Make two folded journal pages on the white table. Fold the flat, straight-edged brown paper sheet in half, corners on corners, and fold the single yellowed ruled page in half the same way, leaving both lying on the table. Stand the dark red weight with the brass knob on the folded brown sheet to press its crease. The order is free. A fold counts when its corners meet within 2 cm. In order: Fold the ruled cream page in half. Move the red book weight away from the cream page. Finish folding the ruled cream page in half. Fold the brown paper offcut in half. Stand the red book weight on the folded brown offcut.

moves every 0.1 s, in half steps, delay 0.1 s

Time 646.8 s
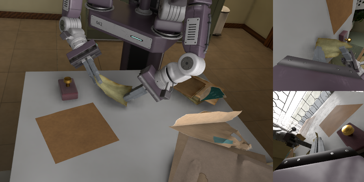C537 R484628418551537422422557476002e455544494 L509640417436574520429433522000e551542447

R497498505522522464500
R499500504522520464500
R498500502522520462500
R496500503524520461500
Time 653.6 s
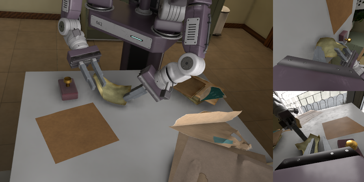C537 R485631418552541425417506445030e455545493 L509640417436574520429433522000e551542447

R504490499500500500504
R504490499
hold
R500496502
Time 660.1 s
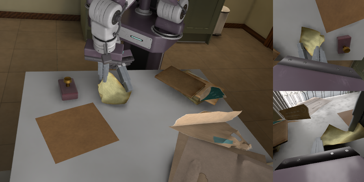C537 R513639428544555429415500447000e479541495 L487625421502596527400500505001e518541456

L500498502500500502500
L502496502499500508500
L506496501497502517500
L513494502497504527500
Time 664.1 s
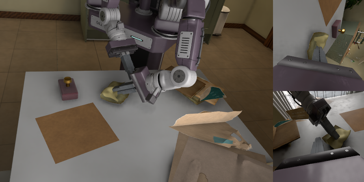C537 R514630439544558431416500446000e481532503 L499639426427558535447419525001e549550442

R422452520512488508533
R410458506514488508500
R404464496512490510514
R401470489512490510500
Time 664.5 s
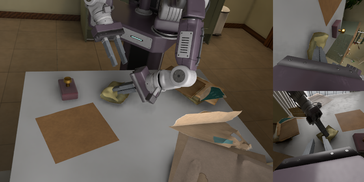C537 R499620442546565440420500440046e469521515 L499639426427558535447419525001e549550442

R401476481512490508508
R402482472510492508500
R403488466510492510507
R406494461510492510500
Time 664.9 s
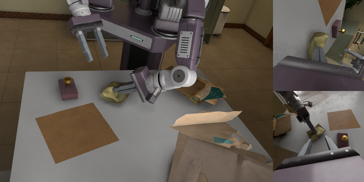C537 R479615438546572448425500434062e460521517 L499639426427559535447419525001e549550442

R407500457510492508503
R416512452507494507500
R430522445505496505500
R453526449
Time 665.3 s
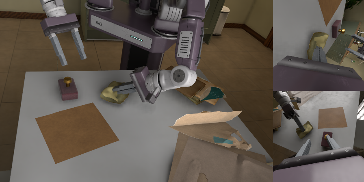C537 R460617427544578456429501430065e451528509 L499639426427559535447419525001e549549442

R473526460
R488516478
hold
hold
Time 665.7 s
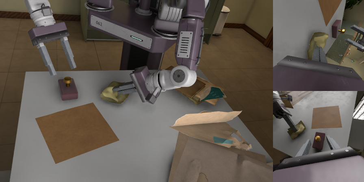C537 R455621420544579457429501429065e447537502 L499639426427559535447419525001e549549442

hold
hold
hold
R502498502
hold
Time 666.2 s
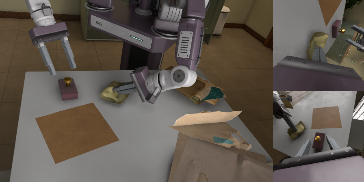C537 R455621420544578456429500430065e447537502 L499639426427559535447419525001e549549442

hold
hold
R506512499498494498500
R511528496495488497500
R515534491495490497500
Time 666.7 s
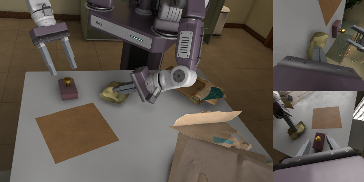C537 R456622420545578456430500428065e447538501 L499639426427559535447419525001e549549442

R516530489498496498486
R517522491500498500500
R511514492
R505506495
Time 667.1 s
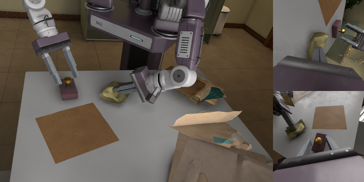C537 R459629418548577458434500425050e446543497 L499639426427559535447419525001e549549442

hold
hold
R498498502500500500460
R498500502500500500460
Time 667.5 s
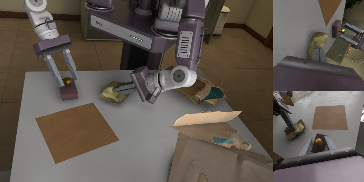C537 R460630417548577458434500425051e447544496 L499639426427559535447419525001e549549442

R500500502500500500473
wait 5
R500482502
R499464504
R491438506498502498500
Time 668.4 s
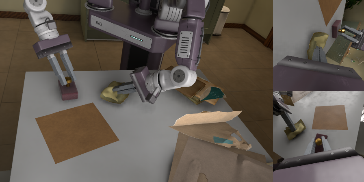C537 R460630417548577458434500425027e447544497 L499639426427558535447419525001e549549442

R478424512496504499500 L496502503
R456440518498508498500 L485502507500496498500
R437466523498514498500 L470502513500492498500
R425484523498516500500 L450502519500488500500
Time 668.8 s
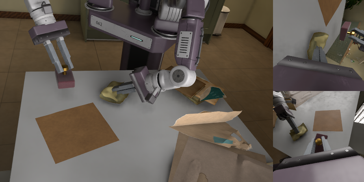C537 R455618419547577457432500427027e446538502 L498639426427558535447419524001e548549442

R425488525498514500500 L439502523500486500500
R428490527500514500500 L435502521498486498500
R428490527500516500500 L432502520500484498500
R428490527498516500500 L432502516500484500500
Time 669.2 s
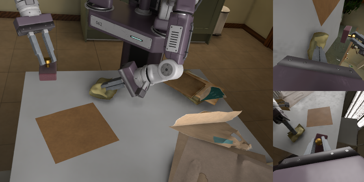C537 R440617424542577451424500435027e440536506 L486639429424559528445419520001e542545445

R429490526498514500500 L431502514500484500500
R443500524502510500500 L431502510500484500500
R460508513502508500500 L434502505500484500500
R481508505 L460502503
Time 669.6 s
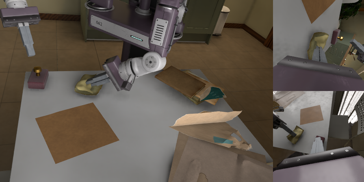C537 R425615429537576447418500443000e435535510 L472639432421559519443419513001e533543448

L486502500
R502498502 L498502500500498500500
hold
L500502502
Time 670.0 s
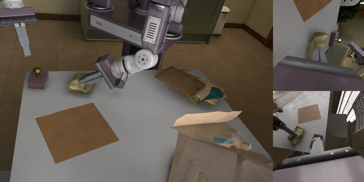C537 R423616429536577446417500445000e434536510 L466639432420559516443419511001e530543449

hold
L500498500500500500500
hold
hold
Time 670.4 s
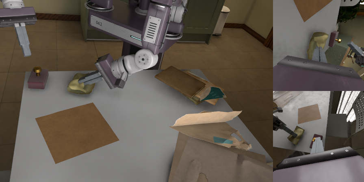C537 R423616429536577447417500445000e434536510 L466639432420559515442419511001e530542449

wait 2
R503502504500500500535 L500502502
R507506507500502500540 L500504502
R510510510500502500540
R512514512500502500540
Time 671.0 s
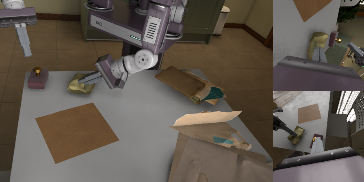C537 R423617430535577446416500445006e435535511 L466639432420558515443419511001e530543449

R514516512500504500528
R514514512
R512510510500502500500
R507508507
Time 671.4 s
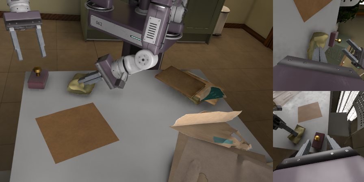C537 R426620432534577445415500447064e436534512 L466639432420558515443419511001e530543449

R505504503
hold
R500500502
hold
R502500500
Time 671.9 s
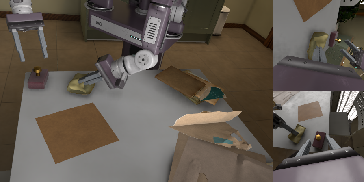C537 R427621433534577445415500447064e436533512 L466639432420558515443419511001e530543449

R507512493500502500500
R512526486
R515532481
R515530479500500500486
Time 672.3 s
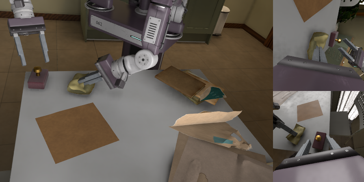C537 R429625430534577445415500448064e436535510 L466639432420558515443419511001e530543449

R511524484
R508516488
R503508493
R502502500
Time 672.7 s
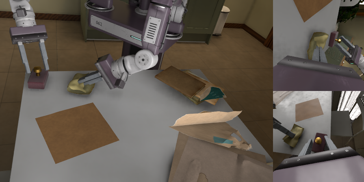C537 R431630427534577445415500448050e436538506 L466639432420558515443419511001e530543449

hold
R500498502498500500460
R500498500500500500460
R502498502500500500473
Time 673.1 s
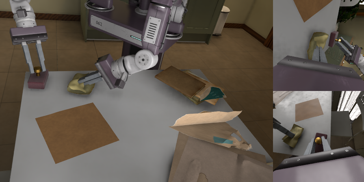C537 R431630427534576445415500448027e436539506 L466639432420558515443419511001e530543449

hold
hold
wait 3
R500486500
R500474500
